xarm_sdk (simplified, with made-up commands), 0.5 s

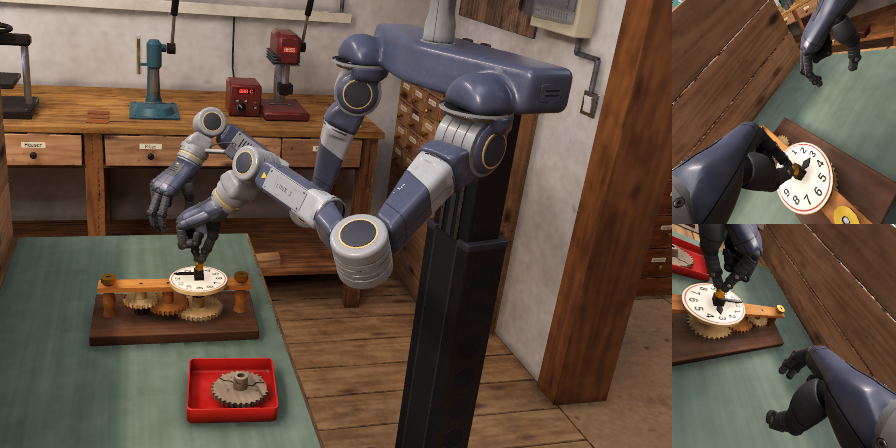R 478 -279 144, 0 0 -100, 90 44 0, 55, tips 15 12 125, 24 81 125, 6 82 125, -10 40 66, -21 39 60. L 484 -68 159, -1 0 -100, -80 60 0, 0, tips 15 -41 124, 17 -52 126, 7 -43 71, -10 -40 63, -21 -39 57. Base. Camera 870 1187 777, -44 -81 -38, -89 45 9
right.set_servo_cartesian([477.8, -279.3, 143.9, 180.0, 0.0, 116.0])
right.set_gripper_position(486)
right.move_thumb(15.0, 11.8, 124.6)
right.move_index(23.9, 81.4, 125.5)
right.move_middle(6.1, 81.9, 125.4)
right.move_ring(-9.7, 40.1, 65.7)
right.move_little(-21.4, 38.8, 59.5)
left.set_servo_cartesian([484.0, -68.2, 158.5, 179.7, -0.2, -127.2])
left.set_gripper_position(0)
left.move_thumb(14.9, -41.0, 124.4)
left.move_index(16.8, -51.5, 125.7)
left.move_middle(6.7, -43.2, 71.0)
left.move_ring(-9.9, -40.4, 63.4)
left.move_little(-20.8, -39.3, 57.0)
base.move(0.0, 0.0, 0.0)

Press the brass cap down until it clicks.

right.set_servo_cartesian([477.5, -279.3, 144.1, 180.0, 0.0, 116.0])
right.move_thumb(15.4, 11.6, 124.5)
right.move_index(23.8, 81.2, 125.4)
right.move_middle(6.1, 82.0, 125.3)
right.move_ring(-9.7, 39.4, 65.6)
right.move_little(-21.2, 38.8, 59.7)
left.set_servo_cartesian([483.1, -67.6, 140.5, 179.9, -0.2, -127.2])
left.set_gripper_position(1)
left.move_thumb(15.3, -48.8, 121.4)
left.move_index(17.6, -43.1, 122.5)
left.move_middle(6.7, -44.3, 66.4)
left.move_ring(-9.8, -41.3, 59.7)
left.move_little(-21.3, -40.4, 53.4)
base.move(0.0, 0.1, 0.0)
